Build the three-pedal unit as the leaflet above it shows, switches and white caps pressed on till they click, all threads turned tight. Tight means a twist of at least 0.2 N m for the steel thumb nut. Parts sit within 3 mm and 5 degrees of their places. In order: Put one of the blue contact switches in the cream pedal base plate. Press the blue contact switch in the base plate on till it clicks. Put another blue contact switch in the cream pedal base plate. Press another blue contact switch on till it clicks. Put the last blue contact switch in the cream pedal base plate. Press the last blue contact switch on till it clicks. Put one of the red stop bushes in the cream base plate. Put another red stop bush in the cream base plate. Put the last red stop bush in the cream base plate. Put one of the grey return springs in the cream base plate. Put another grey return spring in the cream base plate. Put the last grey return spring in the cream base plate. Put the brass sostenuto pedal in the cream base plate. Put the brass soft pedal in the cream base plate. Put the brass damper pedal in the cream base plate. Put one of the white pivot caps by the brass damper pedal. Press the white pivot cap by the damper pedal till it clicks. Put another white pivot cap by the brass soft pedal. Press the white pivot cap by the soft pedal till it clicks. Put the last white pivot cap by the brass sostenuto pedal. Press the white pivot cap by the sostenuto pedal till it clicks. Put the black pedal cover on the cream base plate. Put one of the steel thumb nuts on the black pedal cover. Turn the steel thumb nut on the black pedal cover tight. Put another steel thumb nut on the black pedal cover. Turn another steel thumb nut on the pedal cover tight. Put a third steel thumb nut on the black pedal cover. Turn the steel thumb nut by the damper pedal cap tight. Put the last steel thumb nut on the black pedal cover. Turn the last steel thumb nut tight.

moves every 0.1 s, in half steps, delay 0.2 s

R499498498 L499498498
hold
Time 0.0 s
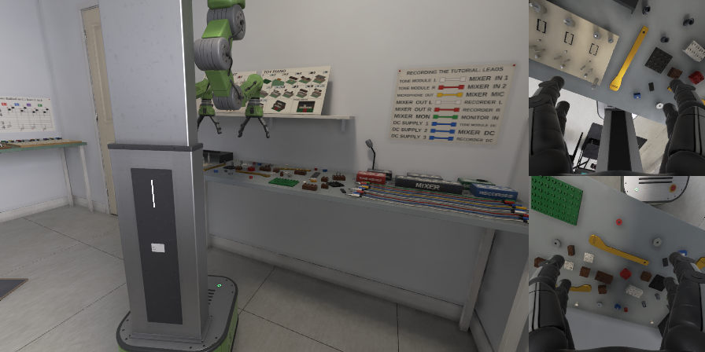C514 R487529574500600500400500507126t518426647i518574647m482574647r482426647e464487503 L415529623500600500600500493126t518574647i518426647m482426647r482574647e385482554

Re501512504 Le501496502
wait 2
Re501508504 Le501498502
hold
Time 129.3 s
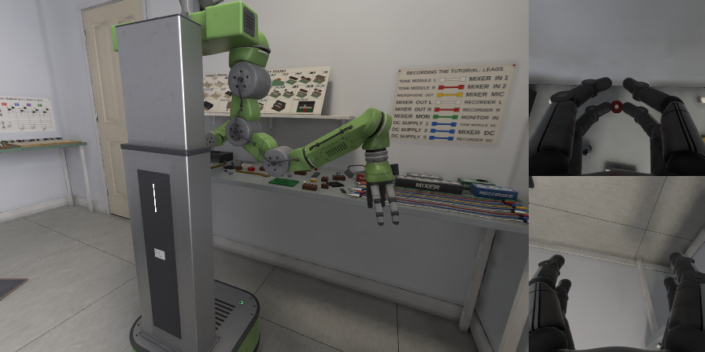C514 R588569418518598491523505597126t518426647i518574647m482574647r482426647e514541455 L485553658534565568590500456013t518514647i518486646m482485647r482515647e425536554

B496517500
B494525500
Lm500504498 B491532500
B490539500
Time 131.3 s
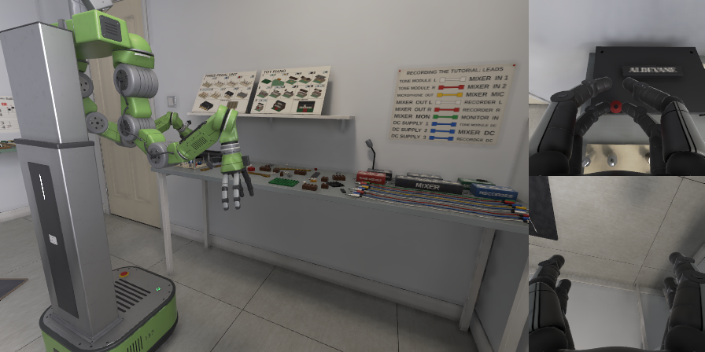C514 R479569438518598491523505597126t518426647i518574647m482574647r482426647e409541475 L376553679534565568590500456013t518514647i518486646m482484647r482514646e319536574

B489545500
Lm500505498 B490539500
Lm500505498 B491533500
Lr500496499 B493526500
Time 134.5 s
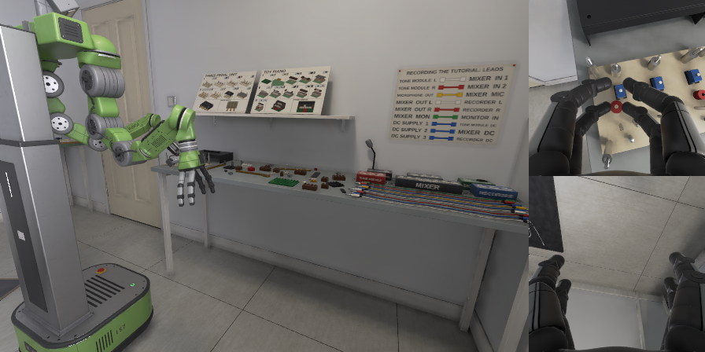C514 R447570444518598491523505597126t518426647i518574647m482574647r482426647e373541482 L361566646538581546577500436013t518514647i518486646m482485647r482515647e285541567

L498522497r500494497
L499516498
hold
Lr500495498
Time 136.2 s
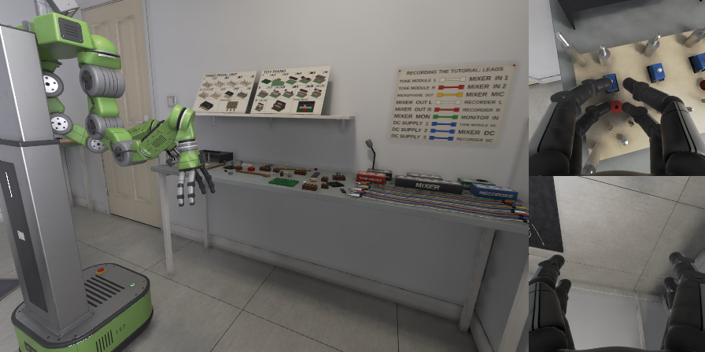C514 R447569444518598491523505597126t518426647i518574647m482574647r482426647e373541482 L362574644538582544576500435013t518514647i518486646m482485647r482514647e285543565

hold
hold
Lt500503500i500497500m500503498r500498499
Lt500506500i500494500m500499498r500502499
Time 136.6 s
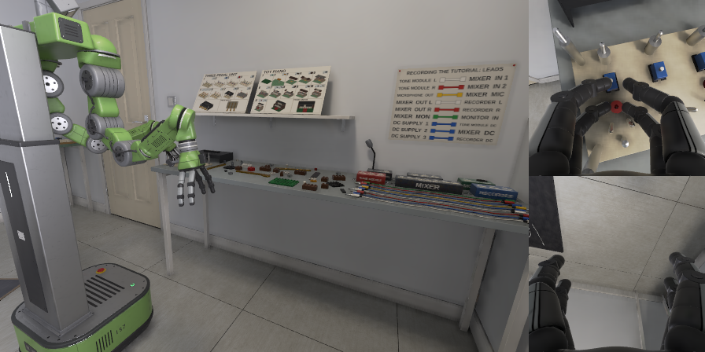C514 R447570444518598491523505597126t518426647i518574647m482574647r482426647e373541482 L362576644538582544576500435013t518514647i518486646m482485647r482514646e285544564

Lt500505500m500498498r500503499
Lm500497499r500503499
Lm500497500r500503500
L497492499m500497502
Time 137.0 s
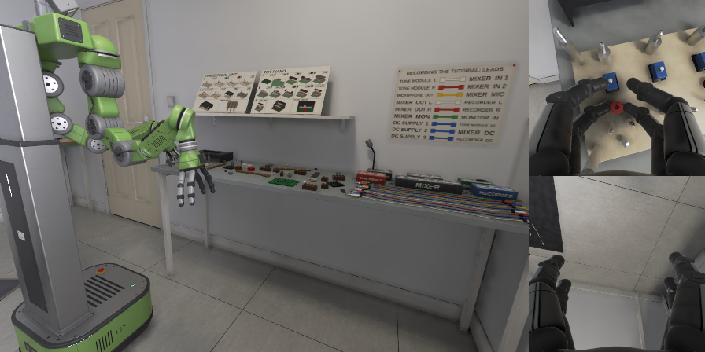C514 R447570444518598491523505597126t518426647i518574647m482574647r482426647e373541482 L362576644538582544576500435023t518520647i518481646m482484645r482517646e285544564

L497486499m500497502r500502501
L497480499
L499476498
L499474498
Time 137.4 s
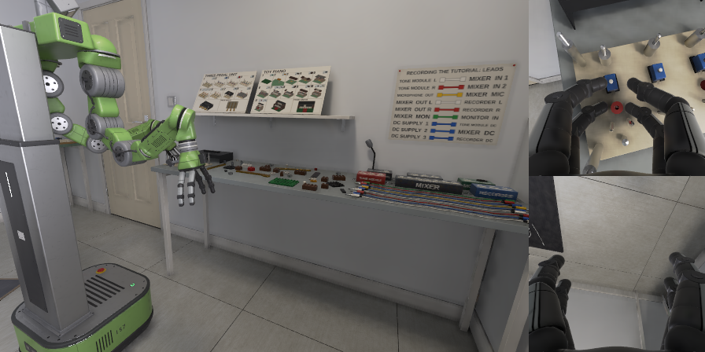C514 R447570444518598491523505597126t518426647i518574647m482574647r482426647e373541482 L362574644538582544576500435024t518520647i518480646m482480647r482519646e285543565

L497472499
L494460495
L491444487
L483438468498502501500
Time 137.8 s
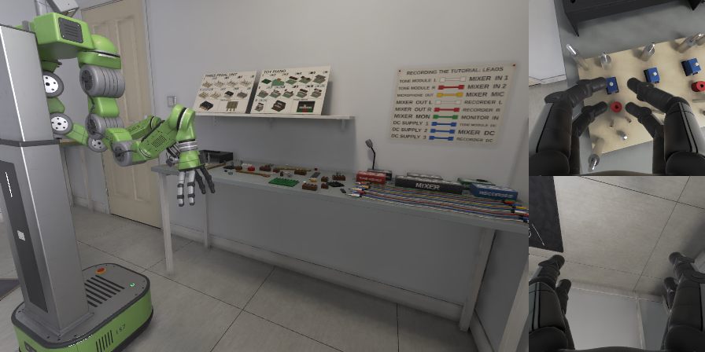C514 R447570444518598491523505597126t518426647i518574647m482574647r482426647e373541482 L362569644538582544576500435024t518520647i518480646m482480647r482520646e285542565

L475442449
L464458430
L457476415
L455490409
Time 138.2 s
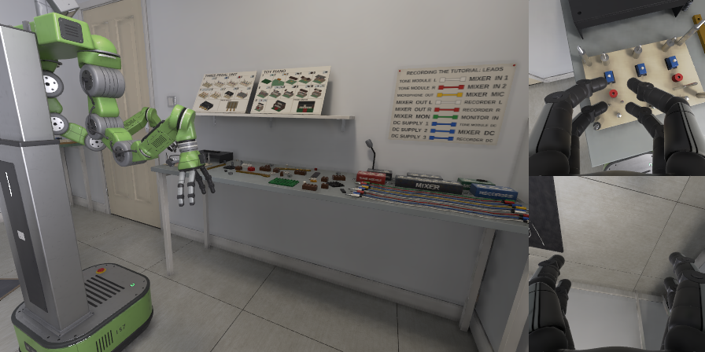C514 R447570444518598491523505597126t518426647i518574647m482574647r482426647e373541482 L358556636538582543575500434024t518520647i518480646m482480647r482520646e284540563

L454498408
L453500406
L453500406
L453500406
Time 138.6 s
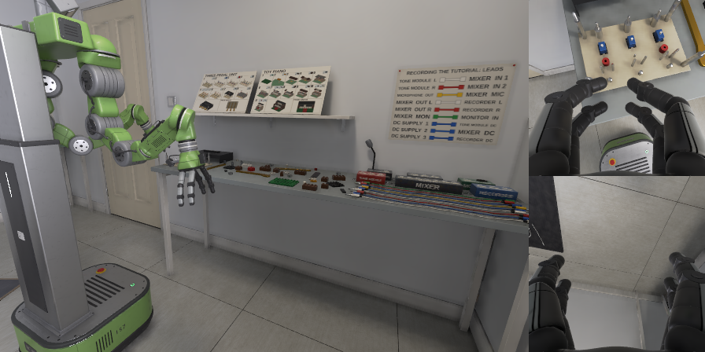C514 R447569444518598491523505597126t518426647i518574647m482574647r482426647e373541482 L348554617538582544575500434024t518520647i518480646m482480647r482520646e274544551

L453500406
L453500406
L453500409
L453500409
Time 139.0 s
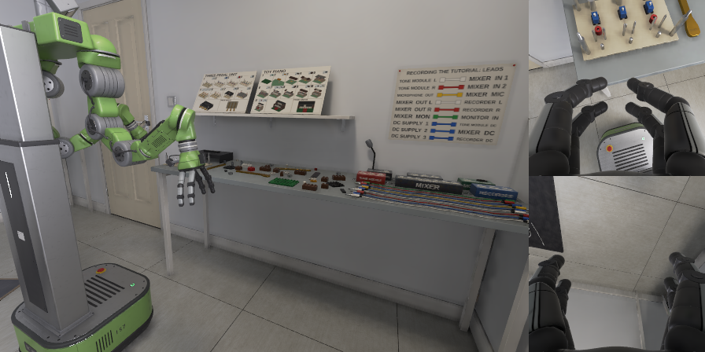C514 R447570444518598491523505597126t518426647i518574647m482574647r482426647e373541482 L339554597538582544575500434024t518520647i518480646m482480647r482520646e261546540

L454500408
L454500408
L454502411
L460502423
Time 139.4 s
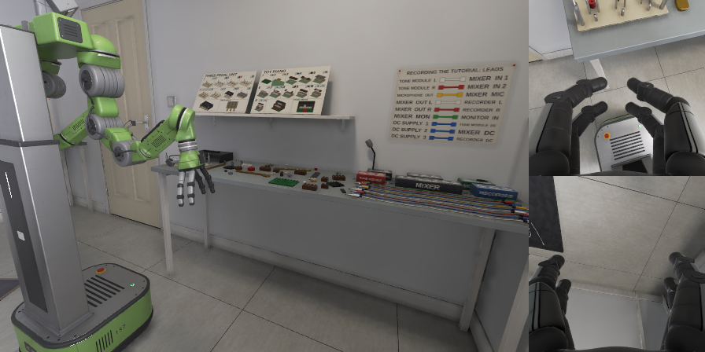C514 R447569444518598491523505597126t518426647i518574647m482574647r482426647e373541482 L329553577538582544575500434024t518520647i518480646m482480647r482520646e244545534

Re500498500 L468502439e468500531
L478502457e486504526
L486502473e492498517
L492500488e497496509
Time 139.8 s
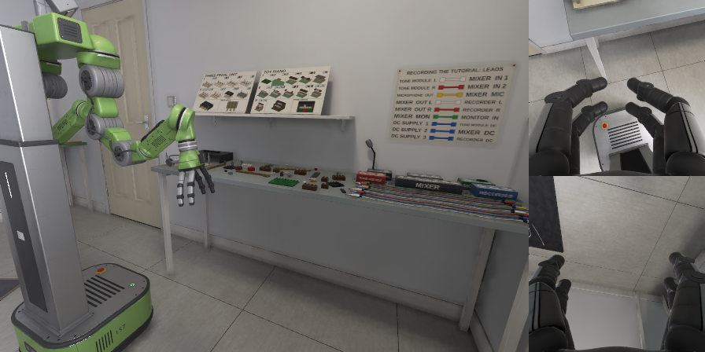C514 R447570444518598491523505597126t518426647i518574647m482574647r482426647e373541482 L321553562538582543575500434024t518520647i518480646m482480647r482520646e232543539

hold
L497500499500500500500
hold
hold
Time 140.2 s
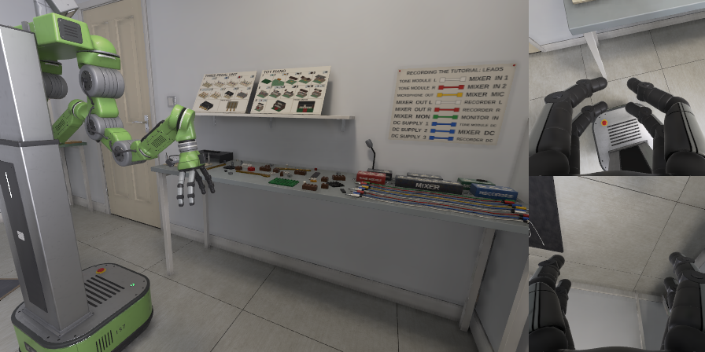C514 R447570444518598491523505597126t518426647i518574647m482574647r482426647e373541482 L320553559538582543575500434024t518520647i518480646m482480647r482520646e231543541

hold
hold
L500502500
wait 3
B501499500
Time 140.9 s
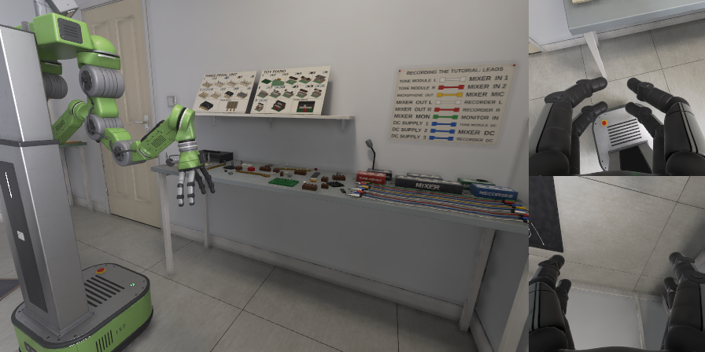C514 R447569444518598491523505597126t518426647i518574647m482574647r482426647e373541482 L320554559538582543575500434024t518520647i518480646m482480647r482520646e231543542

B502495500
B505489500
B508483500
B511477500
B513471500
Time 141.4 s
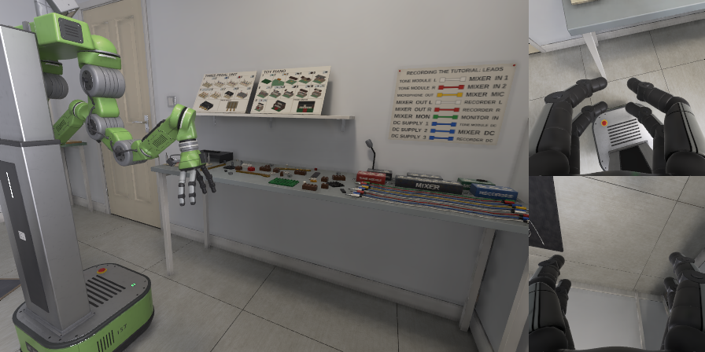C514 R448569444519598491523505597126t518426647i518574647m482574647r482426647e376541482 L321554559538582543575500434024t518520647i518480646m482480647r482520646e234543542

B516466500
B518462500
B520457500
B522452501
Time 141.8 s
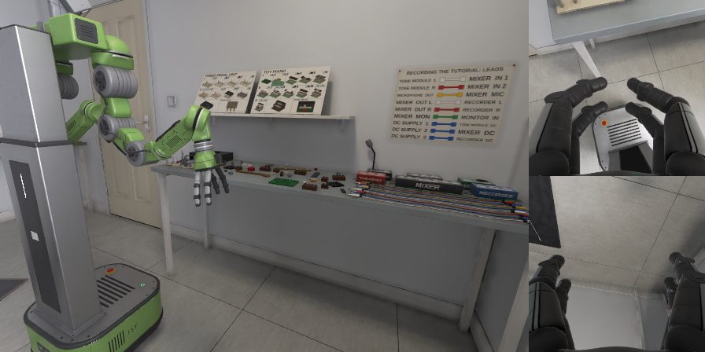C514 R462569444518598491523505597126t518426647i518574647m482574647r482426647e389541482 L335554559538582543575500434024t518520647i518480646m482480647r482520646e247543542

B524449501
B526445500
B527441500
B529439500
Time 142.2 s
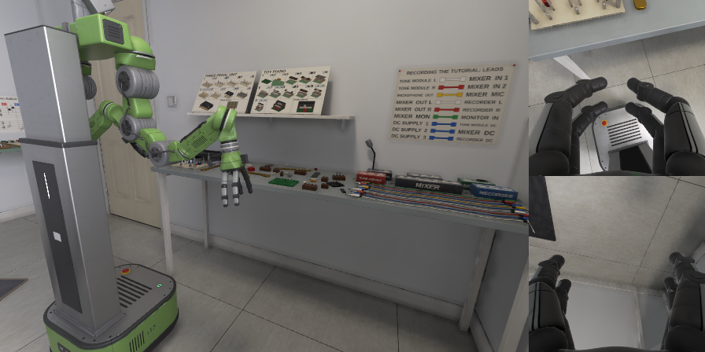C514 R484569444518598491522505597126t518426647i518574647m482574647r482426647e411541482 L357554559538582543575500434024t518520647i518480646m482480647r482520646e269543541

B530437500
B530435500
B531434501
B531433501
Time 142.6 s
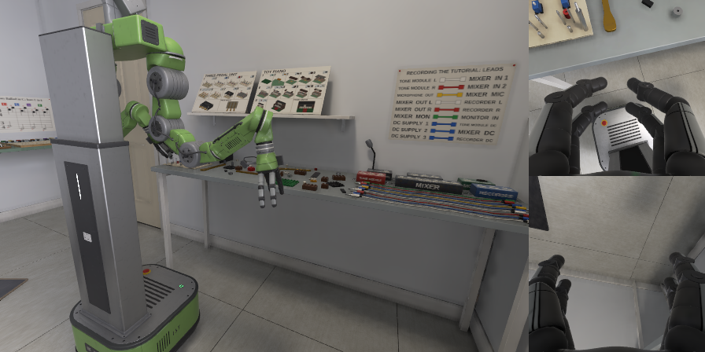C514 R513569444518598491522505597126t518426647i518574647m482574647r482426647e440541482 L386554559538582543575500434024t518520647i518480646m482480647r482520646e298543541

B532432500
B531433500
B531434500
B530435501
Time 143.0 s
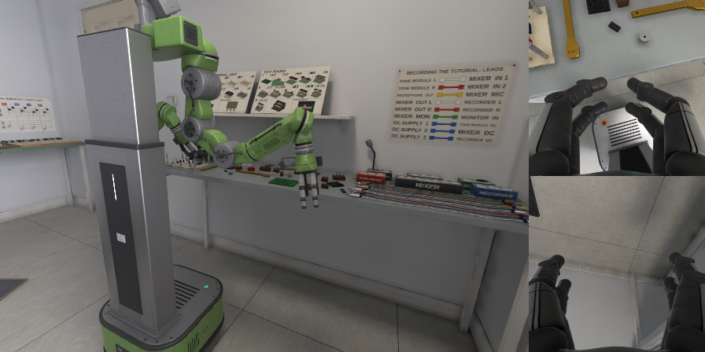C514 R545569444518598491522505597126t518426647i518574647m482574647r482426647e471541482 L418554559538582543575500434024t518520647i518480646m482480647r482520646e329543541

B530437501
B528440500
B527443500
B525446500
